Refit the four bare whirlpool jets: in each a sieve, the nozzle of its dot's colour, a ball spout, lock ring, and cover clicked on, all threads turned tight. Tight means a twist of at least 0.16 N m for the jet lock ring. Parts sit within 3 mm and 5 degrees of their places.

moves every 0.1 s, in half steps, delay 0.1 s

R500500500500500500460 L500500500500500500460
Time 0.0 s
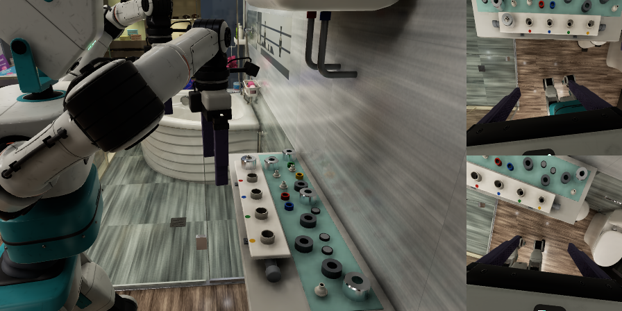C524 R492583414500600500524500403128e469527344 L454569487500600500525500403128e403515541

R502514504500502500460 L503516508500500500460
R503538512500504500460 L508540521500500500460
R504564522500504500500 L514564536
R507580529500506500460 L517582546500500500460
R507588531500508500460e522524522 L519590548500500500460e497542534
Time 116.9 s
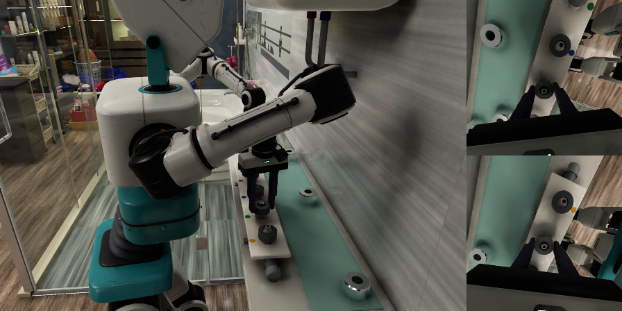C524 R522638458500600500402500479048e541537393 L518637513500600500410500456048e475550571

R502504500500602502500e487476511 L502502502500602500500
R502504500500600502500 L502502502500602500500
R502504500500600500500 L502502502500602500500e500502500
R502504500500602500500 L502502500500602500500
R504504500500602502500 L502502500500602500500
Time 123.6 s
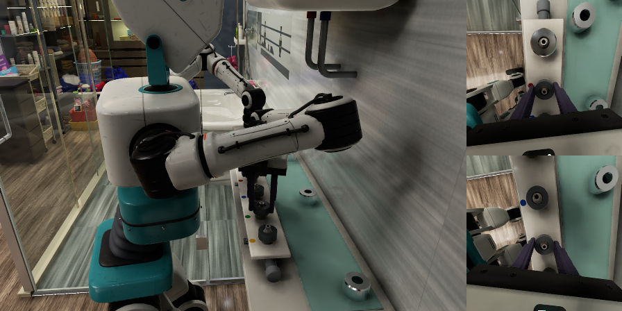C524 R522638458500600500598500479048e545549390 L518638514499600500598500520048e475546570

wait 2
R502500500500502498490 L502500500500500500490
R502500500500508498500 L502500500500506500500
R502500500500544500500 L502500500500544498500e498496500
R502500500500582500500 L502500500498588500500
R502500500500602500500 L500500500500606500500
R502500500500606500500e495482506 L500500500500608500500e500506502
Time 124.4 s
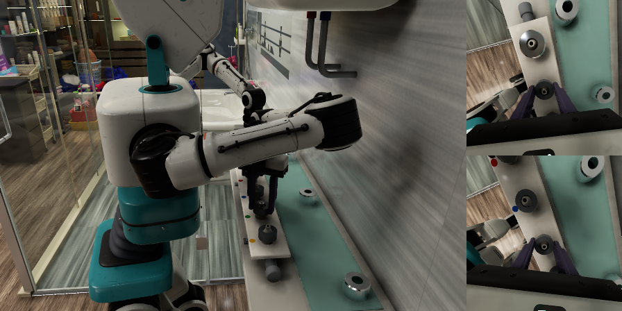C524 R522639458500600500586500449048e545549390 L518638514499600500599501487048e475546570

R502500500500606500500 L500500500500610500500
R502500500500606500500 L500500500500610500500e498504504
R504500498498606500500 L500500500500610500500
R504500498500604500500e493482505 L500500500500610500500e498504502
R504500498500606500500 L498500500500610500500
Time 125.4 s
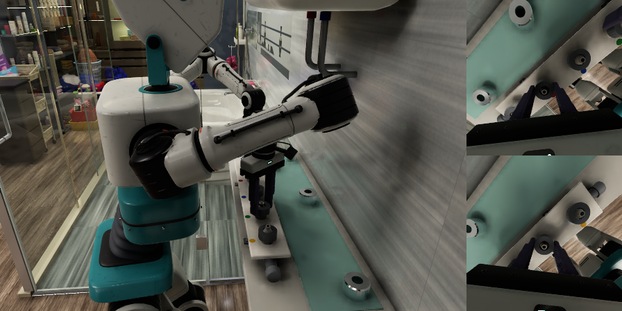C524 R522639458500600501426500433048e542541393 L518639513500600500451500413048e475550571

R502500498500606500500 L500500504500610502500
R502500498498606502500e489478509 L500500504500610500500e498504502
R502500498498606502500 L500500504500610500500
R502500498500606502500 L500500504502610500500
R502500498500606502500 L502500504502608500500e500502500
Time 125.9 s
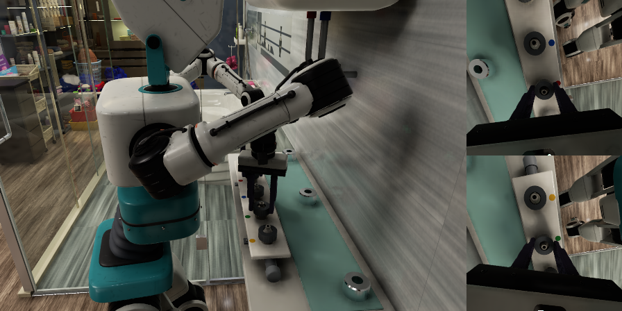C524 R522639458500600500406500535048e539534395 L518639513500600500400500508048e475551572

R502500498500606502500e483472512 L502500504502608500500
R502500498500606502500 L502500504502610500500
R502500498500606502500 L502500504500610500500
R502500498500606502500 L504500504500610500500e500502500
R502500500500606500500 L504500502502610500500
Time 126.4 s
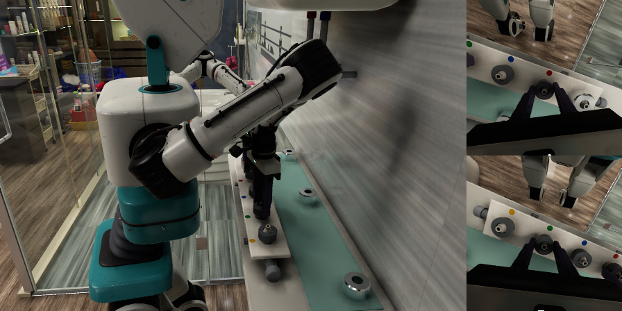C524 R522639458500600500468500595048e535527399 L518639513500600499446500584048e474552572

R502500500500606500500 L504500502500610498500
R502500500500602500500 L504500502500604498500e500500498
R502500500500580500500 L504500500500582498500
R502500500500556500510 L504500500500556498510
R502500500500530500509 L504500500500530498509
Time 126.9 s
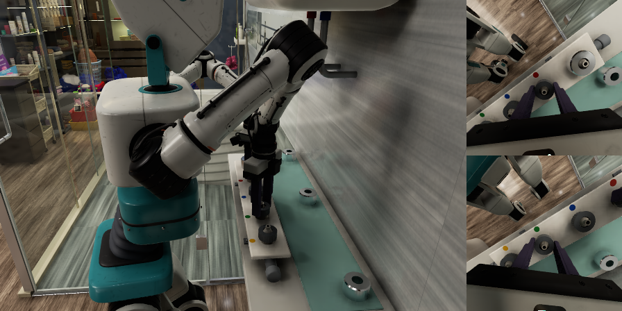C524 R522639458500600500558500581048e529521404 L518639514500600500541500591048e474553572

hold
hold
hold
hold
hold
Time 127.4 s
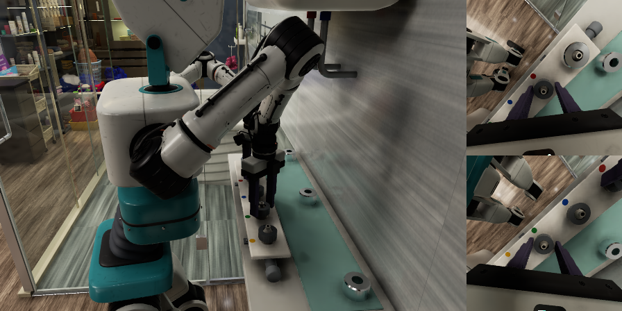C524 R522639458500600500573500569057e528520404 L518639514500600500558500582057e475553572

hold
hold
hold
L498500498
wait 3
R500500500500456500500 L500500500500454502500
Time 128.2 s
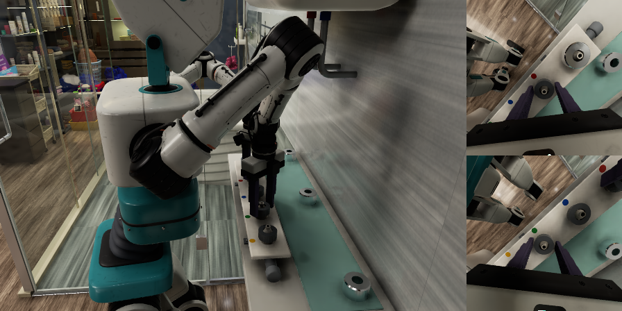C524 R522639458500600500572500569057e528520404 L518639514500600500557500582057e474553572

R500500500500412498500 L500500500500408502500
R500500500500396498500 L502500500500392500500e500492498
R500500500500396500500 L500500500500392500500
R500500500500396500500 L500498500500392500500
R500500500500394500500 L500500500500390500500e500494498
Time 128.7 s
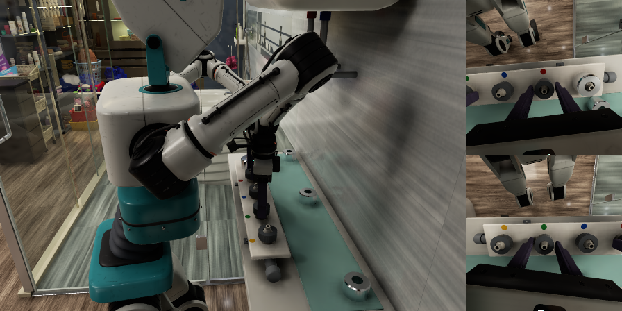C524 R522639458500600500500500600057e533525400 L518639513500600499477501597057e475552572

R500500500500394500500 L500500500502390500500
R500500500500396500500e515522487 L500500500502392500500
R500500500500396500500 L500500500500392500500
R500500500500394500500 L500500500500390500500e500492498
R500500500500394500500 L500500500500390500500
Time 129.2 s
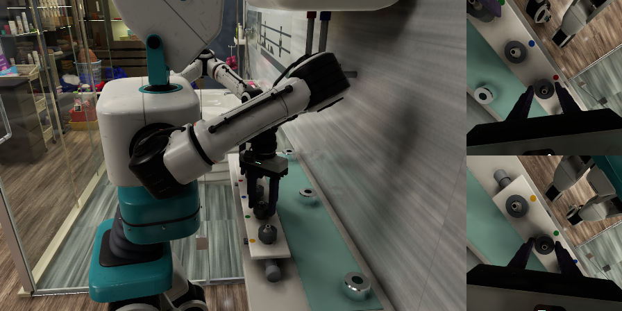C524 R522639458500600500422500562057e539533396 L518639514500600500408500540057e475551572

R500500500500396500500 L500500500500390500500
R500502500500396500500e509518493 L500500500500390500500e500496500
R500500500500394500500 L500500500500392500500
R500500500500394500500 L500500500500392500500e500492498
R500500500500394500500 L500500500500390500500
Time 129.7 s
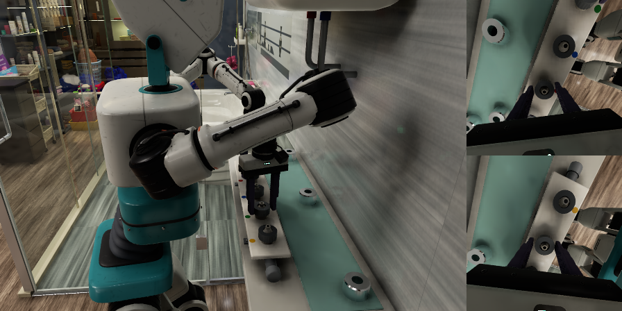C524 R522639458500600500409500459057e542539394 L518639514500600500425500434057e475550571

R500500500500394500500e507514493 L500500500500390500500
R500500500500396500500 L500500500500390500500
R500500500500396500500 L500500500500390500500e500492498
R500500500500394500500 L500500500500392500500
R500500500500394500500e504512496 L500500500500392500500
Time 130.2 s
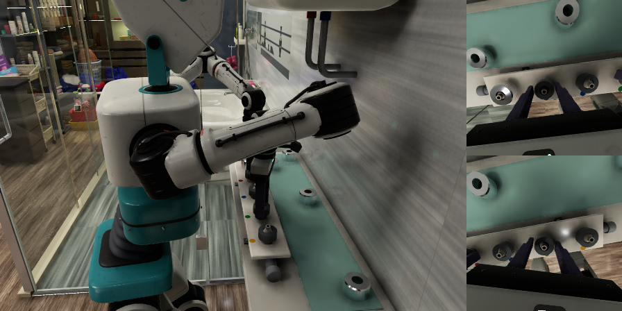C524 R522639458500600500484500401057e543544392 L518639514500600500518500402057e475548571

R500500498500396500500 L500500500498390500500
R500500500500396500500 L500500500498390500500e498492498
R500502500500394500500 L500500500500392500500
R500500500500394500500 L500500500500392500500
R500500500500398500500e502506500 L500500500500394500500e500492498
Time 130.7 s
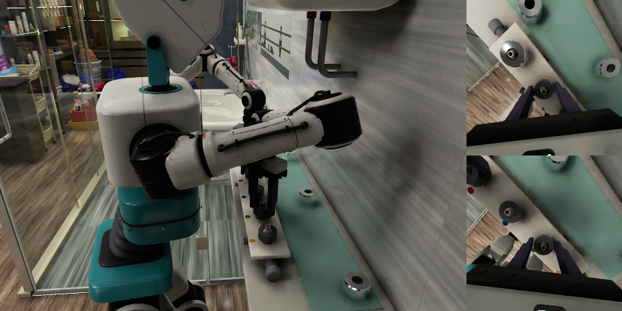C524 R522639458500600500574500433057e545548391 L518639514500600500593500464057e475547570

R500500500500420498500 L500500500500416500500
R500500500500446498500 L500500498500444500500
R500500500500472500500 L500500500500472500500
R500500500500490500500
hold
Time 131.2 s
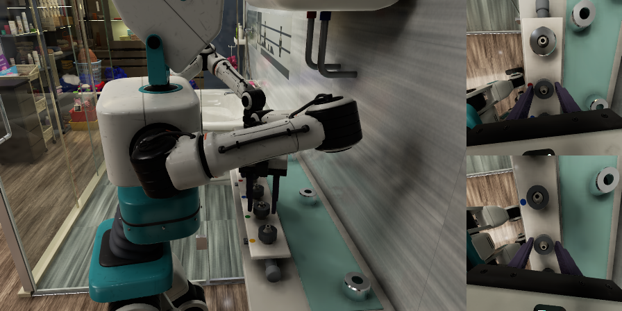C524 R522639458500600500598500481057e545550390 L518639513500600500598500520057e476546570

R500500500500500500484 L500500500500500500484
hold
hold
hold
hold
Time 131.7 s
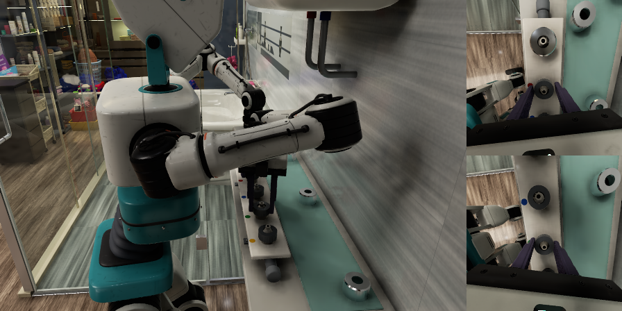C524 R522639458500600500598500482048e545550390 L518639514500600500598500520048e475546570

hold
hold
R502500500500502500490
L500500500500500500490
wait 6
R502500500500544500500 L500500500500546500500
R502500500500588500500 L500500500500592500500e500502500
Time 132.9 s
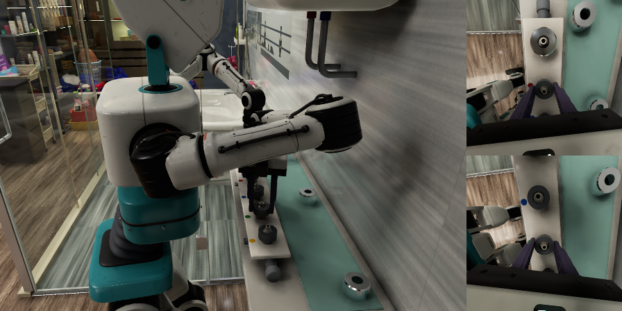C524 R522639458500600500598500481048e545550390 L518639514500600500598500520048e475546570

R502500500500604500500 L500500500500608500500
R502500500500606500500e496484504 L500500500500610500500
R502500500500606500500 L500500500500610500500
R502500500500606500500 L500500500500610500500e502504498
R502500498500608500500 L500500500500610500500
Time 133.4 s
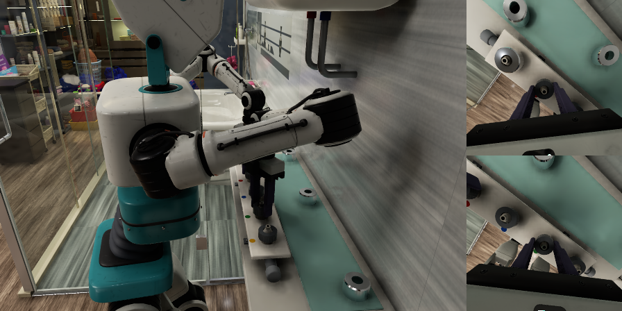C524 R522639458500600500546500411048e545547391 L518639514500600500573500432048e475548570

R502500498500608500500e494482503 L500500500500610500500
R502500498500606502500 L500500500500610500500
R502500498500606500500 L500500500500610500500e500502500
R502500498500608500500 L500500500500610500500
R502500498500608500500e493482505 L500500500500608500500
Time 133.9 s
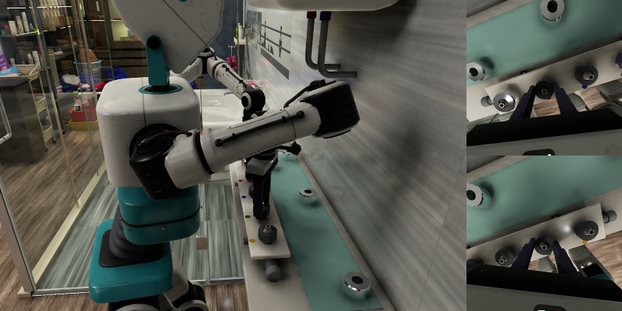C524 R522639458500600500451500413048e543543392 L518639514500600500479500402048e475549571

R502500498500606500500 L500500500500608500500
R502500498500606500500e491478509 L500500500500610500500e500502500
R502500498500608502500 L500500500500610500500
R502500498500608502500 L500500500500610500500
R502500498500606502500e489476509 L500500500500610500500e498504498
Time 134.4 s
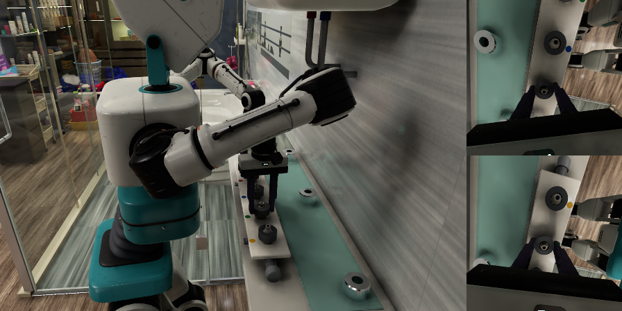C524 R522639458500600500400500494048e541538394 L518639514500600500405500468048e475550571

R502500498500606502500 L500500500500610500500
R502500498500606502500 L500500500500610500500
R502500498500608502500 L500500500500610500500e500502500
R502500498500608502500 L500500500500610500500
R502500498500608500500 L500500500500610500500
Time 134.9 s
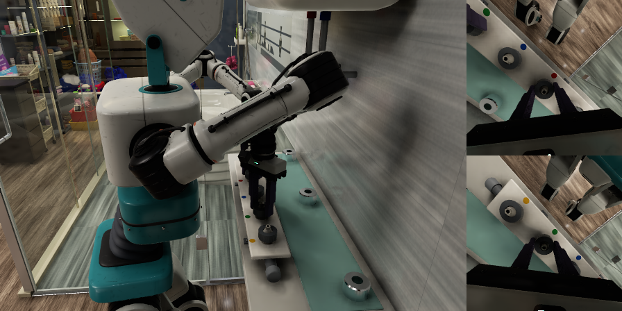C524 R522640458500600500432500573048e538532397 L518639514500600500418500557048e475552572

R502500498500606500500e478470514 L500500500500610500500e500502500
R502500500500606500500 L500500500500610500500
R502500500500608500500 L500500500500610500500
R502500500500604500500 L500500500500604500500e502500498
R502500500500582500500 L500500500500582500500
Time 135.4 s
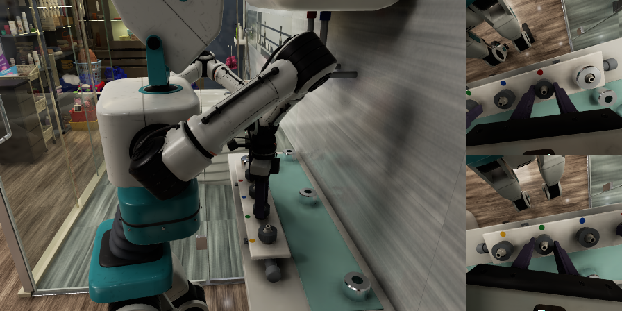C524 R522640458500600500534500594048e532525401 L518639514500600500517500599048e475553572

R502500500500556500510 L500500500500556500510
R502500500500530500509 L500500500500530500500
hold
hold
hold
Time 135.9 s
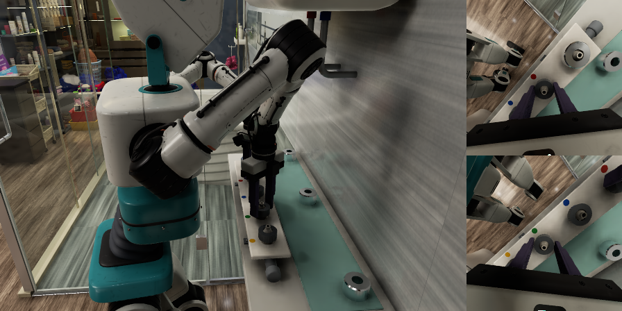C524 R522640458500600500572500570058e529521404 L518640514500600500559500581056e475553572

hold
hold
hold
R500500500500456500500 L500500500500454500500
R500500500500412500500 L500500500500408500500
R500500500502396500500 L502500498500392500500e500494500
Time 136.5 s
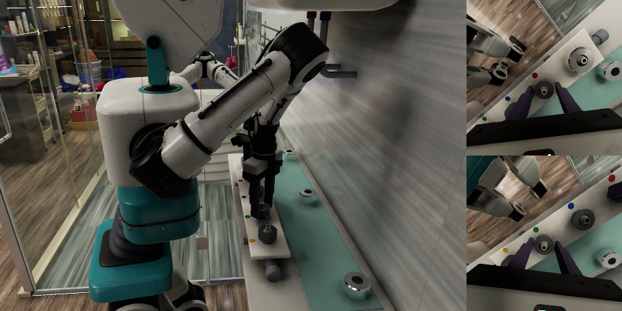C524 R522640458500600500554500584057e530522403 L518639514500600500538500592058e475553572

R500500500502396500500 L500500498500392500500
R500500500500394498500 L500500500500390500500e500492498
R500502500500394498500 L500500502500390500500
R500500500500394500500 L500500500500390500500
R500500500500396500500 L500500498500390500500e502494496
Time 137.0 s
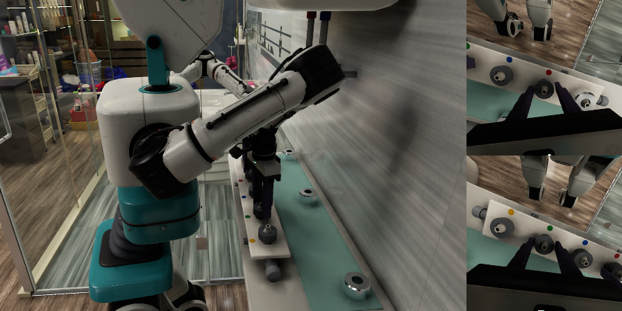C524 R522640458500600500459500591057e537530398 L518639514500600500440500580058e475552572

R500500500500396500500e511520489 L500500500500392500500
R498500500500394500500 L500500500500392500500
R500500500500394500500 L500500500500390500500
R500500498500394500500 L500500500500390502500e502494498
R502500500500394500500 L500500500500390502500
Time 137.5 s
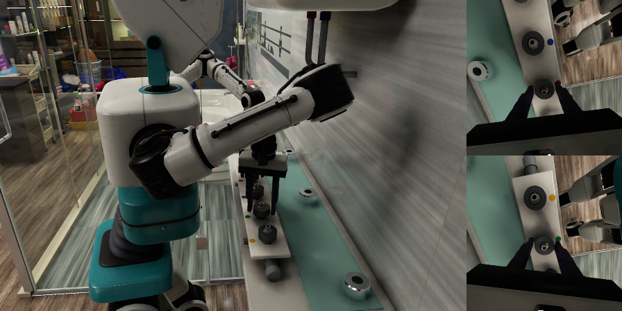C524 R522640458500600500401500516057e541537395 L518640513500600500400500490058e475551572

R500500500500394500500e507516495 L500500500500390500500
R500500500500396500500 L500500500500390500500
R500500500500396500500 L500500500500390500500e502492496
R500500500500394500500 L500500500500392500500
R500500500500394500500 L500500500500392500500
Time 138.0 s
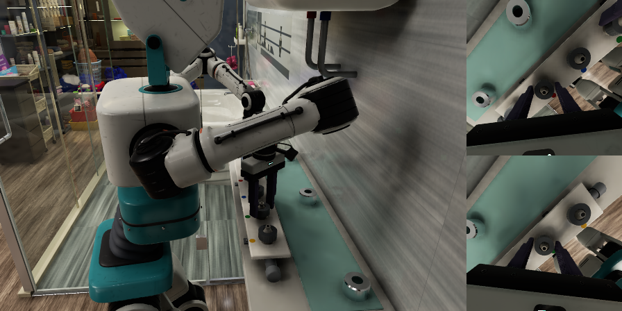C524 R522640458500600500433500426057e543542393 L518639513500600500457500410058e475550571

R500500500500394500500e504512496 L500500500500390500500e500494498
R500500500500394500500 L500500500500390500500
R500500500500394500500 L500500500500390500500e500492498
R500502500500396500500 L498500500500390502500
R500502500500396500500 L500500500500390500500
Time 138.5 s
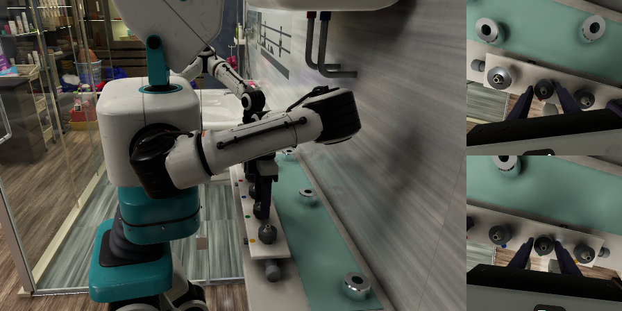C524 R522640458500600500516500401057e544546391 L518640513500600500547500412058e475548570

R500500500500394500500e502508498 L502500500500392500500e500492498
R500500500500394500500 L500500500500392500500
R500500500500398500500 L500500500500394500500
R500500500500418500500 L500500500500416500500e498494500
R500500500500444498500 L500500500500444500500
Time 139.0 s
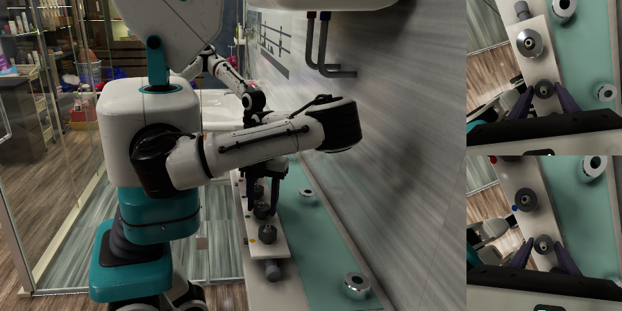C524 R522640458500600500594500466057e545550391 L518640513499600500600501502058e476547570

R500500500500472500500 L500500500500472500500
R500500500500492500500
hold
R500500500500500500484 L500500500500500498483
hold
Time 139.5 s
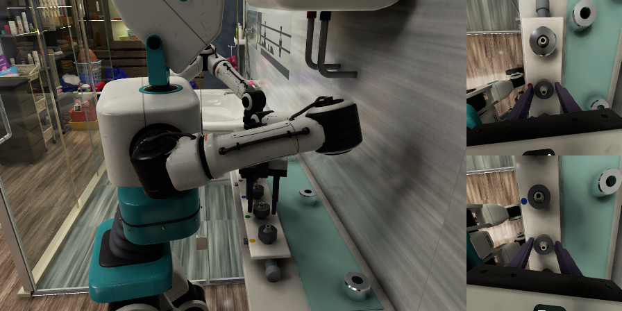C524 R522640458500600500599500484057e546551390 L518640514500600500598500520058e476546570

L500500500500500500500
hold
hold
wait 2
R502500500500502500492 L500500500500500500490
hold
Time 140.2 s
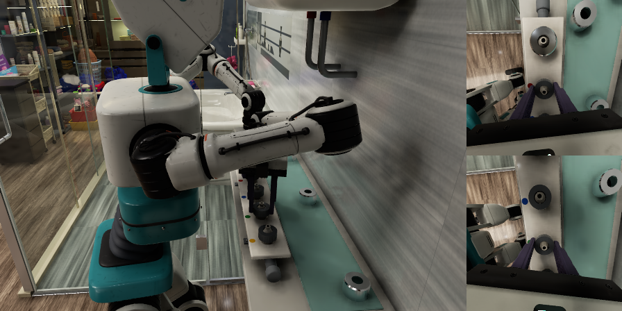C524 R522640458500600500599500484047e546551390 L518640514500600500598500520048e476546570

hold
R502500500500542500500e498488502 L500500500500542500500
R502500500500586500500 L500500500500584500500
R502500500500602500500 L500500500500598500500
R502500498500604500500 L500500500500600500500e500504500
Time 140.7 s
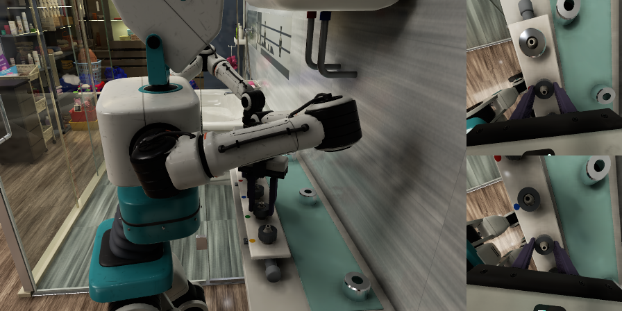C524 R522640458500600500593500463047e545549391 L518640514500600500600500499048e476547570

R502500498500604500500 L500500500500600500500
R502500498500604500500e496486502 L502500500500600500500
R502500498500604500500 L502500500500600500500
R502500498500604500500 L502500500500600500500e502502498
R502500498500604500500e493482505 L502500500500600500500
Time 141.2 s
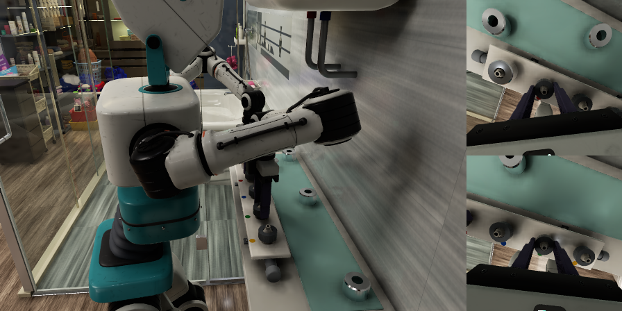C524 R522640458500600500513500401047e544547391 L518640514500600500550500414048e475549571

R502500498500604500500 L502500500500600500500
R502500498500604500500 L502500500500600500500
R502500498500604500500e493482505 L502500500500600500500e500502500
R502500498500604502500 L502500500500600500500
R502500498500604502500 L502500498500600500500
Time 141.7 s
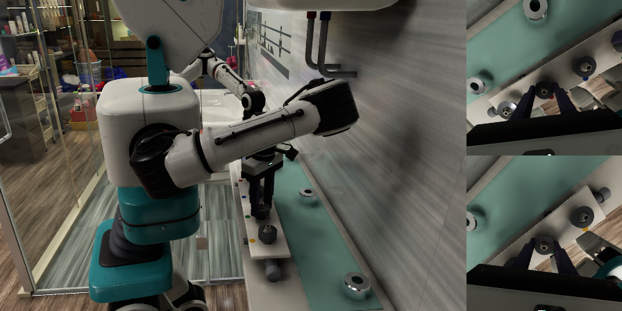C524 R522640458500600500425500433047e543542393 L518640514500600500460500409048e475550571

R502500498498604502500e491480507 L502500498500600500500e502502502
R502500498498604502500 L502500498500600500500
R502500498500604502500 L502500498500600500500
R502500498500604500500 L500500498500600500500e498504504
R502500498500604500500 L500500498500600500500
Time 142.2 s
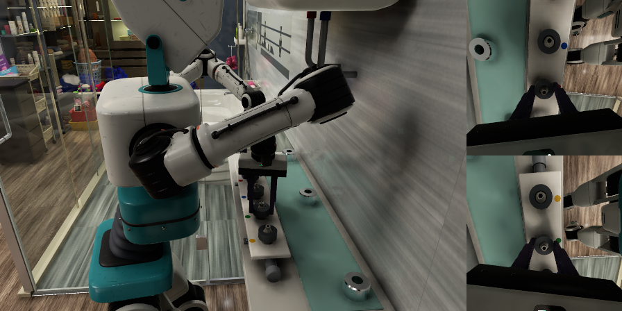C524 R522640458500600500403500524047e541537395 L518640514500600500402500479048e475551571

R502500498500604502500e487476509 L500500498500598500500e498500500
R502500498500604502500 L500500498500586500500
R502500498500602500500 L500500498500572500500
R502500498500588500500 L500500498500554500500
R502500498500572500500 L502500500500546500500e500498500
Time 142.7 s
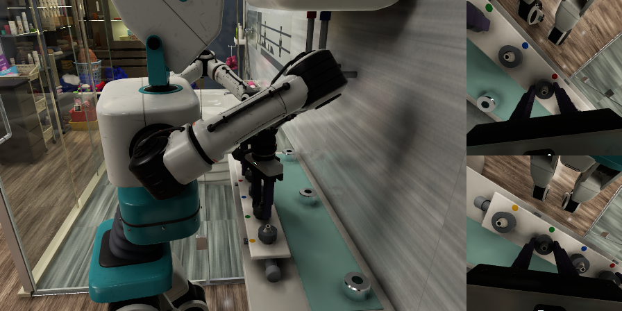C524 R522640458500600500464500593047e537531398 L518640513500600500417500556049e475552572

R502500500500556500500 L502500500500536500500
R502500500500542500500 L502500500500526500500
R502500500500530500500
R502500498500522500500 L500500498500508500500
R500500500500518500500
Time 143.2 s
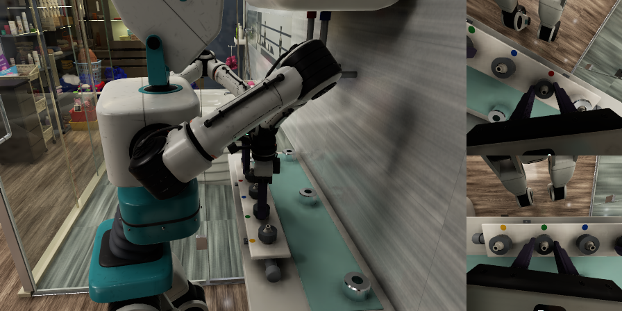C524 R522640458500600500509500600048e535528400 L518640514500600500434500575048e475552572

R500500500
hold
hold
R500500500500506500515 L500500498500506500515
hold
hold
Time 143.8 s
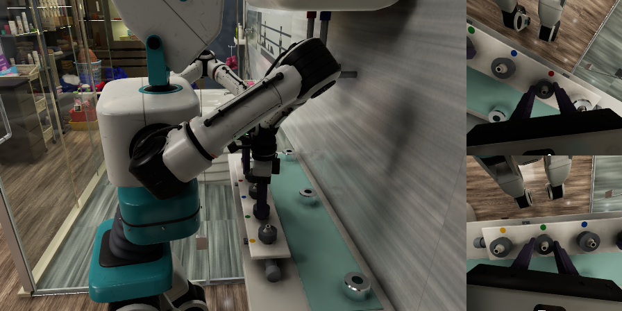C524 R522640458500600500515500599048e535528400 L518640514500600500434500575048e475552572

hold
hold
hold
hold
hold
